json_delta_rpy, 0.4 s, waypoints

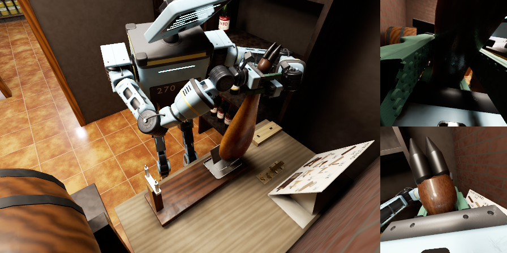R 410 287 547, 8 100 -3, 100 -8 1, 42. L 402 183 495, -4 -100 2, -100 4 -1, 41. Base. Camera 945 -249 942, -66 26 -70, 35 94 1

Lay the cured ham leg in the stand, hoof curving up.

{"right": {"position": {"x": -3.6, "y": 10.3, "z": -1.8}, "rotation": {"roll": -0.4, "pitch": -0.4, "yaw": 0.0}, "grip": 0.29}, "left": {"position": {"x": -4.7, "y": -13.7, "z": -1.8}, "rotation": {"roll": 1.8, "pitch": -0.1, "yaw": -1.9}, "grip": 0.30}, "base": {"forward": -0.2, "left": 0.1, "turn_left": 0.0}}
